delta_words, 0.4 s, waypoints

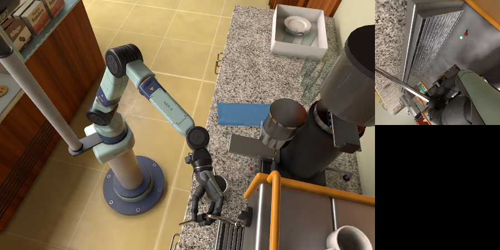R 36 746 167, -44 10 -89, 84 40 -37, 9, tips 17 36 123, 21 61 126, 4 59 124, -13 58 122, -28 58 109. Camera 1902, 0 83 55, 100 0 0

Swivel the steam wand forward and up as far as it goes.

R left 1 up 37 away 3 tipaway 5 ccw 1 tipleft 18 close 9t500517493i499488495m500495498r501496499l500499500
